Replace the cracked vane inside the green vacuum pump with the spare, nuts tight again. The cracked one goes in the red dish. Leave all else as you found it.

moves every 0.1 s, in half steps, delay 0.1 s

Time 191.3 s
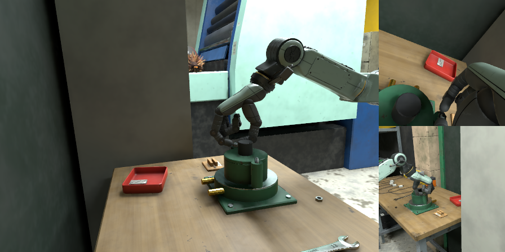C512 R524547408500600490400500505008t522536628i525572631m508554576r486551567e635517433

R497500499498432501500t500502501m500498509
R498498497498432501500i499501500m500498509r501499507
R498498497499432498500m500500507r501499506
R499500498499428498500t500501500m500500505r501499506
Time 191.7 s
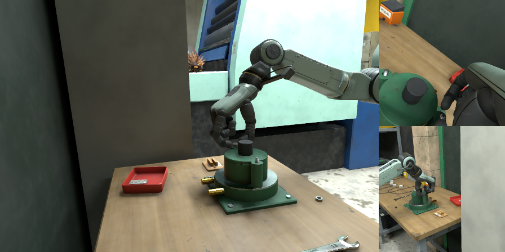C512 R524547408503600491408500461008t522537629i524575631m508552584r486549574e630515436

R499500498499426498500i500498500
R499500498499426498500t500504500i501495500m500500502r500500502
R499498498500424500500i501495500
R499498498498436501500t500504500i501495500
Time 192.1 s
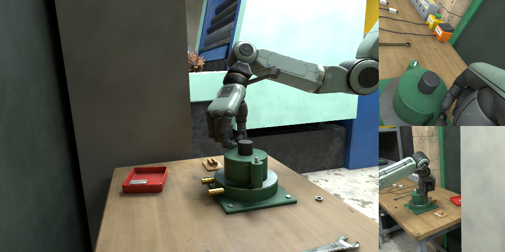C512 R524547407509599495448501414004t522539629i524572631m508552589r487548580e613504439

R499498498497468499500t500498500i500495500
R502498499499492498500i500495500
Rt500500499i500499499
R500500500t500504498i500497498m500500499r500500499
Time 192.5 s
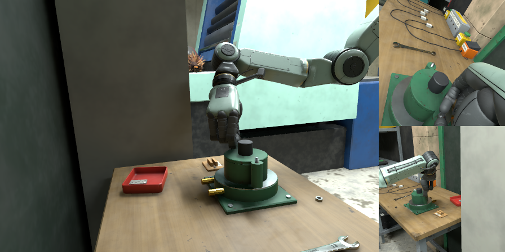C512 R524547407510599496468500405003t522538629i524568632m508552589r487548580e609501440

R500502500500506500500t500507497i501495496m500500496r500500496
R499500503500534500500t500507497i501494496
R499500503500564500500m500500496r500500496
R502502503500574500500t501507498i502493497m500500496r500500497
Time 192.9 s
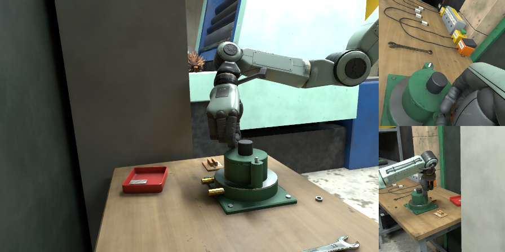C512 R524547407509599496458500409000t522541628i525568630m508552586r487549577e612503439

R502502503500574500500m500500496r500500497
R501502502500572500500m500500496r500500497
R503502501500570500500m500500496r500501497
R503502501500570500500
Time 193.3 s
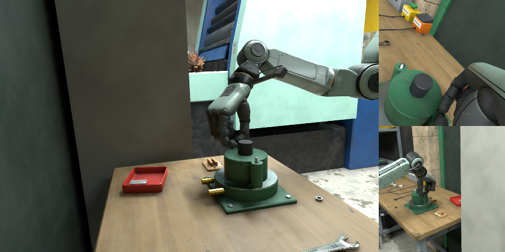C512 R524547408506599491416500446000t523541628i526568631m508553582r487549573e626513437

R503502501501568502500i500492496m500500497r500501497
R503502501503566501500
R502504499502566499500m500501497r500501497
R503504501500568500500
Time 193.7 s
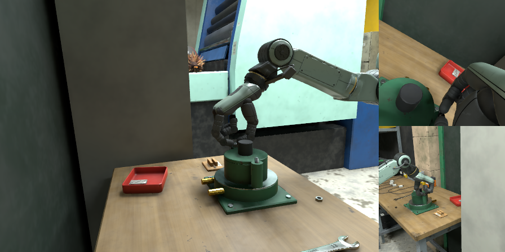C512 R524547408500599490400500502000t522541629i524568631m508553578r487550569e635517432

R504504499500568500500
R503504498502568499500r499501499
R503504498502570499500
R503504498502572499500
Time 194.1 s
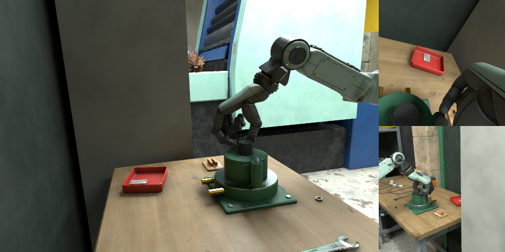C512 R525547408495599490411500546001t522541629i524568631m508554576r487551567e635516427

R503504498502572499500i501493496
R502504499502534499500t501503499i501496498
R499504498502474499500t500499500i500499500
R497504499499436498500i500501500
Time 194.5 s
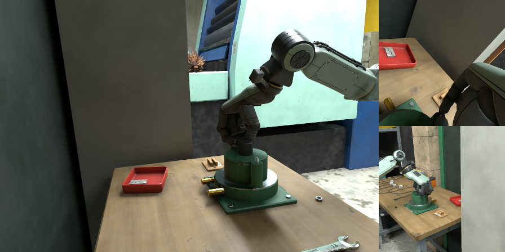C512 R525547408491599494437499577001t522541628i524568631m508554576r486551567e631513422

R498502501499426498500t500499500
R497502499500426500500t500498500i500502500
R497502499500428500500t500498500i500502500
R499502498500430500500t500494501i499506500m500500501r500499501
